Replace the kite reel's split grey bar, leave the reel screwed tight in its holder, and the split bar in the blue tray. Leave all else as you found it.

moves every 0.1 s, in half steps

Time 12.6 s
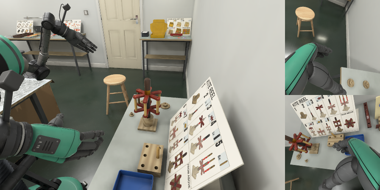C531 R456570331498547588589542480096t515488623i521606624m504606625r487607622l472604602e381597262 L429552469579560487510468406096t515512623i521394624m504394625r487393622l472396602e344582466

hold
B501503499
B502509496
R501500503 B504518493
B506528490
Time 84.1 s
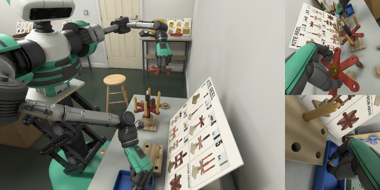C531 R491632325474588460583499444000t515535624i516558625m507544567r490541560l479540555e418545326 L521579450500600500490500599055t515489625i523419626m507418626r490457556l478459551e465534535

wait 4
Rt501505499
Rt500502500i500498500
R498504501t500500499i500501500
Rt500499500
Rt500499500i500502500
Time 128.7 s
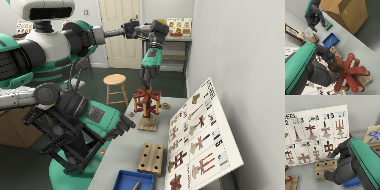C531 R484580346539576553580500440024t515520624i515574626m506543574r490540566l478539560e363544310 L504575405500600501526499596027t515473625i524431626m507433625r490457556l478458551e483537502

L498500504500394500500i499498500r500502504l500501503
L497500502499400498500i499500500r500503505l500501504
L496500500499402498500t500500499r500501506l501502506
L497500502499404498500r500500504e488452500
L498500501502402499500r500499503l500500502
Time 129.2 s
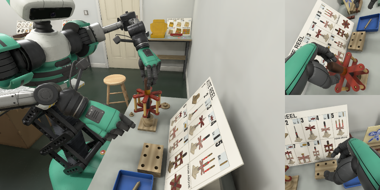C531 R484580346539576553580500440024t515520624i515574626m506543574r490540566l478539560e363544310 L503575406499600500440500580031t515476624i523430626m507430625r490459563l478461558e478527511

L498498501502396499500r500500502l500500502
L497500499503390498500e506458426
L499500498503386498500r500501501
L500498500503386498500r500501501e502466396
L500498500503386498500
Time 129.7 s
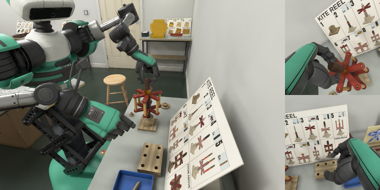C531 R484580345539576553580500440024t515520624i515574626m506543574r490540566l478539560e363544310 L502574405499600499400499491031t515476624i523430626m507430625r490460566l478461559e479517492

L499498498503386498500e490482389
L496500498504388500500e475470386
L499498498504394500500t500496500i500506500m500505500e469472400
L501496497503406498500t500491500
L499498498503430498500t500494501i500506500m500505500e484504444
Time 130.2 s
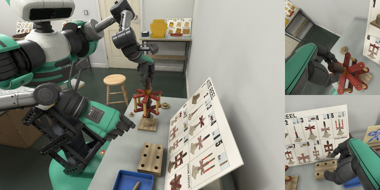C531 R484580345539576553580500440024t515520624i515574626m506543574r490540566l478539560e363544310 L502575404500600499449500414023t514472624i524434626m507434625r490460566l478461559e475512467

L498500501503466501500t500502500i500501500m500505500
Lt502497499i500504499m500502499l501500500
Lt502490497i499506498m499503498r500499498l501500498
Lt502486496i499506498m499503498r500500497
Li499506498r500500497l501500497
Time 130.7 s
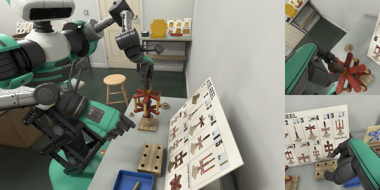C531 R484580346539576553580500440024t515520624i515574626m506543574r490540566l478539560e363544310 L502575405500600500456500410020t515471624i524435626m506437625r490460564l479460557e473512463

L500498500500520500500t502487497i499508498m500504499r500500497
L499498503498550501500r500500497l500500498
L500498504498580501500t501488497r500500497l500500498e506478560
L500500504498600501500
L499500503498610501500t500486496i498509497r500499497l500499498e507486592
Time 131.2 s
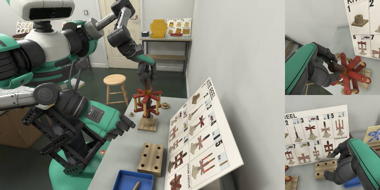C531 R484580345539575553580500440024t515520624i515574626m506543574r490540566l478539560e363543310 L502575405499600500411500454020t515471624i524435626m506437625r490460560l479460554e475509474

L499500503498612501500l500499498
L501500502498612501500r500499498l500499498e505510607
L501500502498614501500r500499498l500499498
L498500501498612501500
L500500500498610501500e501544586
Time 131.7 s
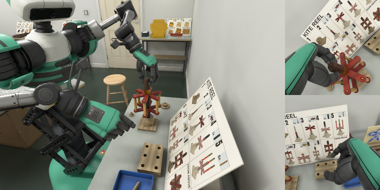C531 R484580346539576553580500440024t515520624i515574626m506543574r490540566l478539560e363544310 L503575405500600501415499552020t515470624i523434625m506437625r490459556l478459551e476513501

L500500500497604502500r499498499
L502500499497596502500
L502500499497592502500
L503500498498592501500
L503498498498592501500e524576483
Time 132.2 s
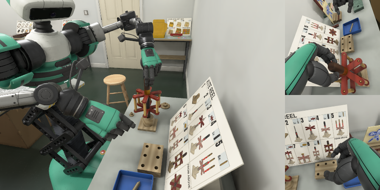C531 R484580346539576553580500440024t515520624i515574626m506543574r490540566l478539560e363544310 L503575405501600501486499599020t514470624i523435625m506437625r490457556l478458551e478526510

L502498499498598501500
L502498499498606501500
L501498497500604500500
L500498496500592500500t500488497i499509498e516512415
L500498496500562500500t500494498i500504499m500502499
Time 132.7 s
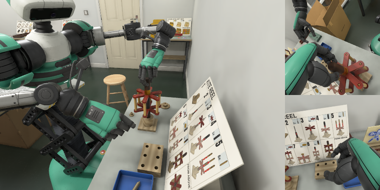C531 R484580345539576553580500440024t515520624i515574626m506543574r490540566l478539560e363544310 L503575404500600500567500574020t514471624i524435626m506437625r490457556l478458551e484538495

L499498498500528500500t501500500i500499500m500499500
L498498501500486500500t500501500
L499498503502450499500t500501500i499498500m500498500
L500500504502420499500t500502500i500498500m500497500e487484571
L499500506502400499500t500503500i500497500m500496500
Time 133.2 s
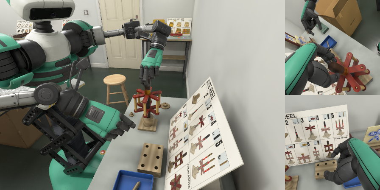C531 R484580346539576553580500440024t515520624i515574626m506543574r490540566l478539560e363544310 L504575405500600501536499593026t514473624i523432626m506434625r490457556l478458551e483537500

L496500505500394500500
L497500502499396498500t500502500i500499500m500497500r500501502l501502502e477458554
L498500501499400498500r500502506l501502505
L497498499499404498500t501501500r500501504l500501504
L497500502500404500500r500503504l500501503
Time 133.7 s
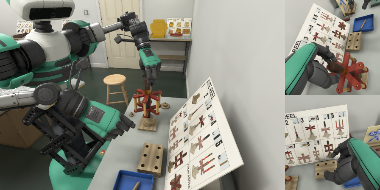C531 R484580346539575553580500440024t515520624i515574626m506543574r490540566l478539560e363544310 L503575405500600500447499585031t515476624i523430626m506430625r490459561l478460555e478527511

L497500502502398499500r500502504l500500502e499454463
L498500501502392499500
L499498498502388496500l501500502e504454415
L499498498503386498500r500499501
L499498498503386498500r500499501l500500502e499470392
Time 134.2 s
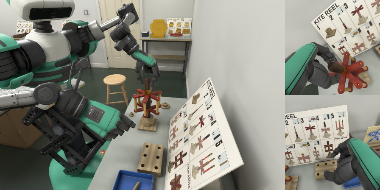C531 R484580345539576553580500440024t515520624i515574626m506543574r490540566l478539560e363544310 L502575405499600499400499501031t515476624i524430626m506430625r490460565l479461558e479516494

L499500498503386498500r500499501l500500502
L499498498503386498500e487486391
L497500499504388500500t500498500i500503500m500502500r500500501e471472391
L499498498504400500500t500496500i500506500m500507500e471480410
L499494498503416501500t500496500i500506500m500504500
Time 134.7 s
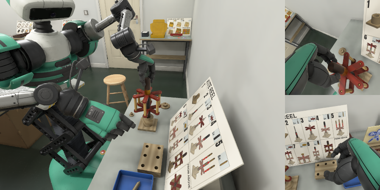C531 R484580345539575553580500440024t515520624i515574626m506543574r490540566l478539560e363544310 L502575405500600499443500418024t515473624i524434626m506435625r490460566l478461560e475511468

L497500499503448501500t500496500i500506500m500504500
L500500500t500500499i500502499m501500500
L500500500500498500500t501495499i499503499m500503499r500500499l500500499
Lt501489497i499505498m500505498r500500497l501500497
L498498501500504500500t502485497i499507498m500506498
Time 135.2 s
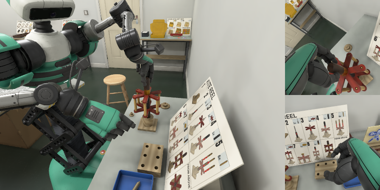C531 R484580346539576553580500440024t515520624i515574626m506543574r490540566l478539560e363544310 L502575405500600500456500410021t515472624i524436625m506436625r490460564l479461558e474513463

L500498500500530500500t501489497i499506498m500505498r500500497l501499497e499486517
L501500502500562500500t501491498i499505499m500504499r500500497
L499500506498588501500r500500497l501500498
L499500506498604501500i499506499r500500497l500500498e507480585
L500500504498610501500t500489497i499507498m500505498l500500498
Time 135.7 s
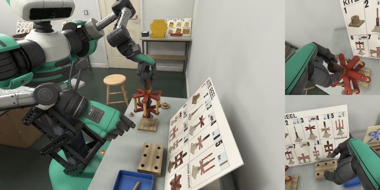C531 R484580345539575553580500440024t515520624i515574626m506543574r490540566l478539560e363544310 L502575405500600500409500459021t517472624i524436626m506437625r490460560l479460554e475509476

L499500503501612502500t499488497i499508498r500499497l500500498e508504601
L499502503498612501500t499487497m499506498l500499498e505516607
L499502503498614501500r500499498l500499498
L499502503498612501500
L501502502498608501500r500499499l500499499e499542578
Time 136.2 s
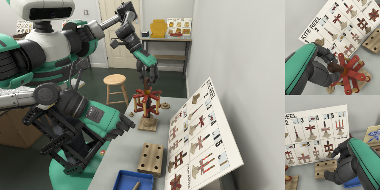C531 R484580346539575553580500440024t515520624i515574626m506543574r490540566l478539560e363544310 L502575405500600501418500557020t516471624i524436626m506437625r490459557l478459552e476515502

L503502501497602502500
L503500501497594502500
L503500498498592501500r499499499
L503500498498592501500e520568495
L503500498499594503500e526580477
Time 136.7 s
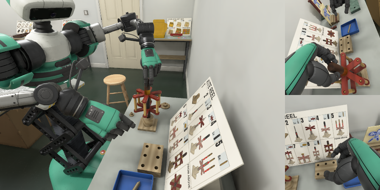C531 R484580346539576553580500440024t515520624i515574626m506543574r490540566l478539560e363544310 L503575405501600501491499600020t516471624i524436626m505437625r490458556l478458551e479528510

L504500500499600503500
L503500498499608503500
L501498497499600503500
L500498496499584503500t499490497i499506498m500504498r500499500e513510422
L499498498499552503500t499496499i500502499m500502499
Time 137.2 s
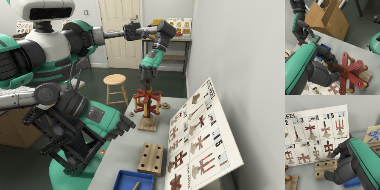C531 R484580345539576553580500440024t515520624i515574626m506543574r490540566l478539560e363544310 L504575404501600500569500572020t516472624i524436626m505437625r490457556l478458551e484539494

L499498498501516502500t500501500i500499500m500499500r500501500
L498498501500474500500t500501500i500499500m500499500r500501500
L499500503500440500500t500502500i500498500m500498500
L499500506502412499500t500502500i500498500m500498500e484482580
L498500504502396499500t500504500i500496500m500496500
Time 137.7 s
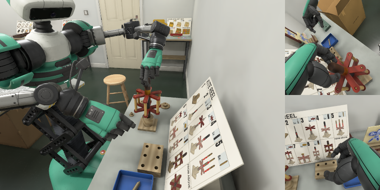C531 R484580346539576553580500440024t515520624i515574626m506543574r490540566l478539560e363544310 L504575405501600501530499595026t516474624i524433626m505434625r490458556l478458551e483537501

L497498502500394500500t500503500i500496500
L497500502498398501500t500501500r500501502l500501501e479458546
L497500502497402499500m500499500r500503503l500500503
L497500502499404498500m501499500r500501506l500501503
L498500501502404499500t499500500i500501500r500500504l501503504
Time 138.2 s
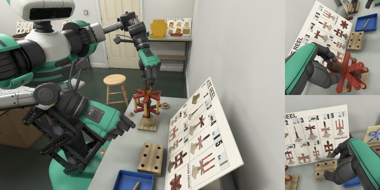C531 R484580346539576553580500440024t515520624i515574626m506543574r490540566l478539560e363544310 L503575405500600500443500582031t516476624i524429626m506431625r490460561l478459554e478527511

L497500499502396499500r500500503l501502505e502456454
L497500499502390499500r500500502
L499498498503386498500r500500502e505456412
L500498500503386498500r500500502l500500502
L499498498503386498500r500500502e498474391
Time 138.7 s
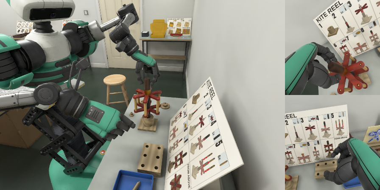C531 R484580345539576553580500440024t515520624i515574626m506543574r490540566l478539560e363544310 L502575405499600499400499495031t515476624i524430626m506430625r490460565l478461559e479517493

L499498498503386498500r500500502
L499498498504386500500e483482393
L496502498504390502500t500496500i500505500m500504500e469472397
L498498497503404501500t500495500i500506500m500505500
L498496497502426499500t500495500i500507500m500505500e486506438
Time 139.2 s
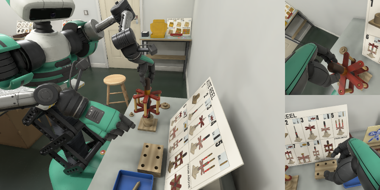C531 R484580345539575553580500440024t515520624i515574626m506543574r490540566l478539560e363544310 L502575404500600499446499416024t515473624i524435626m506434625r490460566l478461560e475513467

L497498499502460499500t500495500i500502499m500505500
L498498501503486501500t501500500m500505500
Lt501495499i499505499m500502499l501500499
Lt502489497i499508499m499503498r500500497l501500497
L500500500t501488497i499507499
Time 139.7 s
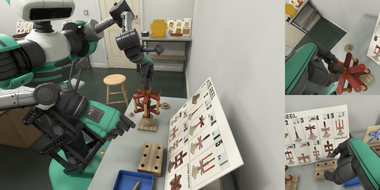C531 R484580346539576553580500440024t515520624i515574626m506543574r490540566l478539560e363544310 L502575404500600500457500410021t515472625i524437626m506437625r490460564l479461558e474513463

L501500502500512500500t501487497i499507498m500504499r500500497l501500497
L499500503498542501500m500504499r500500497l501499497
L499500503498572501500i498508498
L499500503498596501500m500504498r500500497l500500498e507478573
L500502504498608501500t501486496i498509497m500505498r500499497l500500498
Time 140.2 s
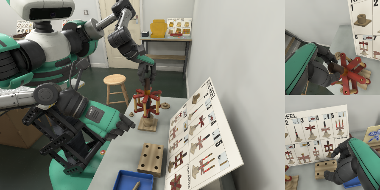C531 R484580345539575553580500440024t515520624i515574626m506543574r490540566l478539560e363544310 L502575405500600500414500448020t515472625i524437626m506437625r490460560l479460554e475510473

L499502506498612501500t501484495i499510497l500500498e507494599
L499502503498612501500r500499498l500499498
L501502502498612501500r500499498e505524607
L501502502498612501500
L501502502498610501500e499540590
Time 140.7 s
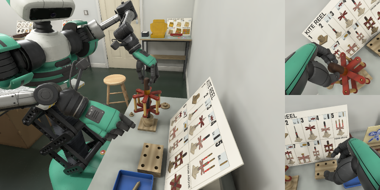C531 R484580346539575553580500440024t515520624i515574626m506543574r490540566l478539560e363544310 L503575405500600501412500547019t515471624i525437626m506437625r490459557l479459552e477514500

L500502500498606501500t501485496r499499499l500499499
L502502499498600501500
L503502501498594504500
L504500500498592504500
L503500498498592501500e521572489
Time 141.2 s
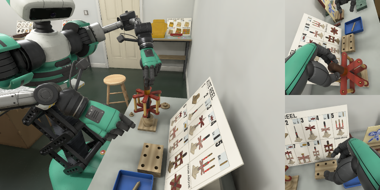C531 R484580345539576553580500440024t515520624i515574626m506543574r490540566l478539560e363544310 L503575405501600501482499598020t515471624i525437626m506437625r490458556l478458551e478526511

L503500498498596501500
L503500498499604503500
L502500496499604503500
L500498496499594503500
L499498498501572502500t500491498i499506499m500503499r500499500
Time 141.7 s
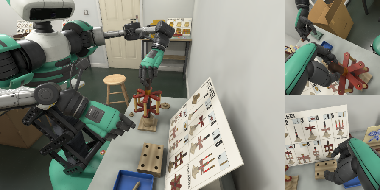C531 R484580345539576552580500440024t515520624i515574626m506543574r490540566l478539560e363544310 L503575404500600500564500577020t515471624i525437626m506437625r490458556l478458551e484539496

L499498498501538502500t500498500i500501500m500501500r500499500
L500498500500500500500t500501500i500499500m500499500r500501500
L499500503502460499500t500501500i500498500m500498500r500501500e495490538
L500500504502428499500t500502500i500498500m500498500
L498500504500404500500t500502500i500498500m500497500
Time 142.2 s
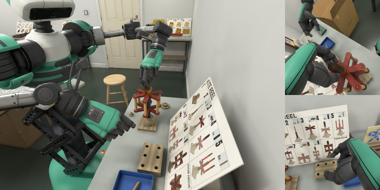C531 R484580346539575553580500440024t515520624i515574626m506543574r490540566l478539560e363544310 L504575405501600501541499591025t515474625i525434626m506435625r490459556l478458551e483538498

L498500504500394500500t500503500i499495499m500496500r500501502l500501501e477468577
L497500502500396500500m500496500r500501504l500501503
L497498502499400498500l501503504
L496500500499402498500i499500500r500500506l501501505
L498500501499404498500e491456494
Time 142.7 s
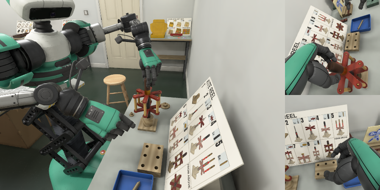C531 R484580346539576553580500440024t515520624i515574626m506543574r490540566l478539560e363544310 L503575405500600500451499587032t515477625i524430625m506431625r490460562l479461556e478529511

L497500499500402500500r500500504l500500502
L498500501502394499500l500500502
L497498499502388499500r500500502e506456421
L497498499503386498500l500500502
L500498500503386498500
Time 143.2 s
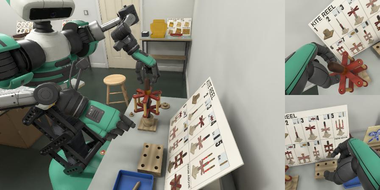C531 R484580346539576553580500440024t515520624i515574626m506543574r490540566l478539560e363544310 L502575405499600499400499508031t515477625i523430625m506430625r490460566l478461559e479518496

L499500498503386498500e497480389
L499500498504386500500l501500500e488480390
L499498498504386500500t500498500e471466389
L498498497504394500500t500493500i500505500m500505500e471478403
L498496497503408498500e479498424
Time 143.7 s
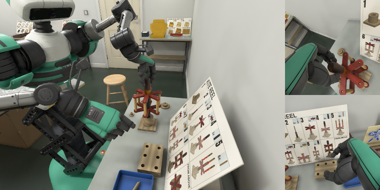C531 R484580345539575553580500440024t515520624i515574626m506543574r490540566l478539560e363544310 L502575404500600499440499420025t515473625i523433626m506433625r490460566l479461559e475512469

L497498499502438499500t500494500i500505500m500505500e485500453
Lt500499500i500501500m500505500
L500498500501494502500t501495498i500502499m500501499
Lt502489497i500505498m500503498r500500498l500500499
Lt502485496i499507498m500504498r500500497l500500497
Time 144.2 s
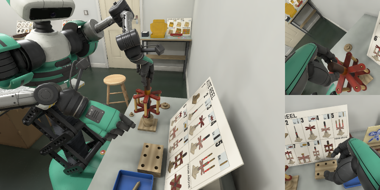C531 R484580346539576553580500440024t515520624i515574626m506543574r490540566l478539560e363544310 L502575404500600500457500410021t514470624i524434625m506435625r490460565l479461559e474513463

Lm500505498r500500497l501500497
L499498503500522500500t503479493i498511497m500509496r500500497
L499500503500552500500t504472489i498516495m499513494r500500497l501499498
L500500504500580500500t503471488m499513494r500500497l500500498
L500500504498600501500t503471488i498517495m499513495r500500497l500500498e507478580
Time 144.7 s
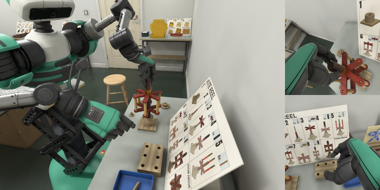C531 R484580345539575553580500440024t515520624i515574626m506543574r490540566l478539560e363544310 L502575405500600500423500437018t515469624i524434625m506437624r490460561l479461555e475511470

L500500504498610501500t503470487i497517494m500514494r500499497l500500498
L499500503498612501500l500499498e506494605
L499500503498612501500t503470487i497518494r500499498l500499498
L501500502498614501500m500513495r500499498
L500500500498612501500e503538599
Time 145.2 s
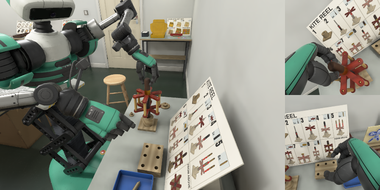C531 R484580346539575553580500440024t515520624i515574626m506543574r490540566l478539560e363544310 L503575405500600501406500534018t515469624i525435625m506437625r490458557l479459552e476512496

L500500500498610501500r499499499l500499499
L500500500498604504500
L502500499498598504500e504546545
L502500499497592502500
L502500496498592501500e517558504
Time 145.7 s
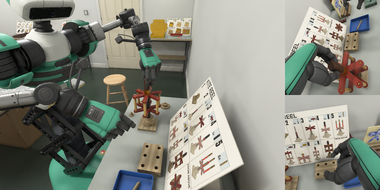C531 R484580346539576553580500440024t515520624i515574626m506543574r490540566l478539560e363543310 L503575405501600501469499595018t515468624i525435625m506437625r490458556l478459551e477523511

L502498496498594501500e524576483
L502498496499600503500
L501498497499606503500
L499498498498602501500
L500498496500592500500t503471488i496517494m499512494r500499499
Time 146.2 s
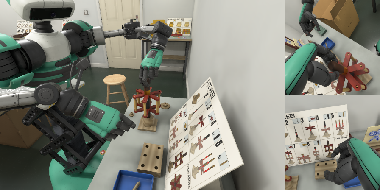C531 R484580346539576553580500440024t515520624i515574626m506543574r490540566l478539560e363544310 L504576405500600500556500583018t515468624i525435625m506437625r490458556l478459551e483538499

L501498497500562500500t501486496i498508498m500506498
L499498498500528500500t500501500i501500500m501500500r500501500
L498498501502486499500i501499500m501499500r500501500e498492513
L499498503502448499500t500501500i500498500m500498500
L499500506502420499500t500501500i500498500m500498500
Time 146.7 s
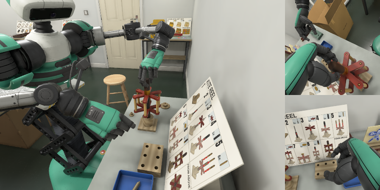C531 R484580345539576553580500440024t515520624i515574626m506543574r490540566l478539560e363544310 L504575404500600500552500585023t515471625i526432626m507435625r490458556l478458551e484538496

L499500506502400499500t500502500i500497500m500497500e481476580
L498500504500394500500t500506500i499496500m500495500r500500503l500501501
L497498502499400498500t500504500i498498500m500497500r500501503l501502505e478456551
L496500500499404498500i498500500r500501507l500501504
L496500500499406498500l500501503
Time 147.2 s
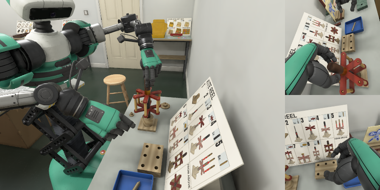C531 R484580346539575553580500440024t515520624i515574626m506543574r490540566l478539560e363544310 L503576405500600501464499593031t515476625i524430626m507431625r490459562l478460555e479529511

L498500501499406498500r500500504l500500502
L498500501502400499500r500500502e499456468
L498498501502392499500r500500502l501500502
L498498501503388498500e504454415
L499500498503386498500l500500502
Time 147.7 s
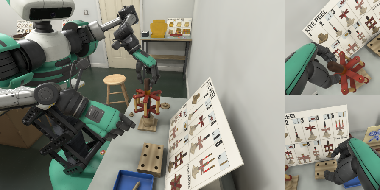C531 R484580346539576553580500440024t515520624i515574626m506543574r490540566l478539560e363544310 L502575405499600499403499524031t515476625i524430626m507431625r490459565l479461558e479519500

L501498497503386498500m500499500r500500501l500500502
L499498498503386498500e496484387
L499498498503386498500e488486390
L497500499504388500500t500498500i500503500m500501500e473472395
L497500499504398500500t500494500i500506500m500507500e470478406
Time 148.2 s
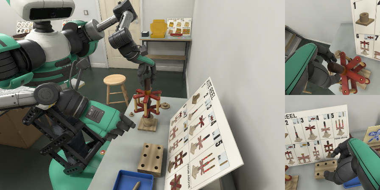C531 R484580346539576553580500440024t515520624i515574626m506543574r490540566l478539560e363544310 L502576405500600499429499429029t515475625i524432626m507431625r490459566l478461559e477513473

L498496497503412498500i500506500m500510500
L499496498502446499500t500495500i500506500m500505500
L500500500501480502500t501497499i500503499
Lt503484495i499508497m499505497r500500498l501500499
L498498501500500500500t504472490i498513495m499511495r500500497l501500497
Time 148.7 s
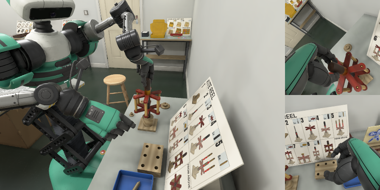C531 R484580346539576553580500440024t515520624i515574626m506543574r490540566l478539560e363544310 L502576405500600500456500410020t514471624i524435625m506437625r490459565l479461559e474514463

Lt505468487i497517494m499514494r500500497
L500498500r500500497l501500497
L500498500500504500500t504469487i497518494r500500497
L500498500500520500500r500500497l500500498
L498498501500538500500r500500497l500500498
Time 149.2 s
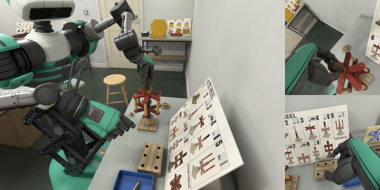C531 R484580345539576553580500440024t515520624i515574626m506543574r490540566l478539560e363544310 L502576404500600500448500415018t514469624i524435626m506438625r490460561l479460555e475513464

L499498503500554500500e501480537
L499498503498562501500r500499497l500499498
L499498503498566501500
L499500503498568501500e504488556
L499500503500568500500i497519493r500499499l500499499
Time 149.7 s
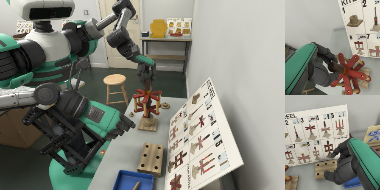C531 R484580346539575553580500440024t515520624i515574626m506543574r490540566l478539560e363543310 L502575405500600500409500458018t514469624i524435626m506438625r490459557l479459552e475509477

L499500503500568500500
L501500502499568503500
L501500502499566503500r499499499l500499499e502506564
L498500501498566501500
L498500501498568501500
